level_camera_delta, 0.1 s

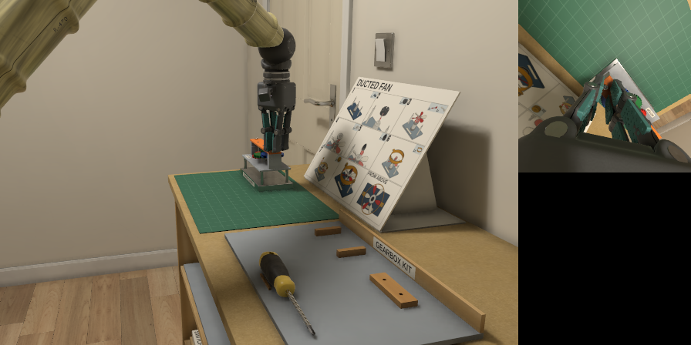R 40 244 1208, 0 100 0, -75 0 66, 15. Base. Camera 360, 0 25 97, 100 1 0

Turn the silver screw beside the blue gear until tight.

R496499502500443500500 B500500500
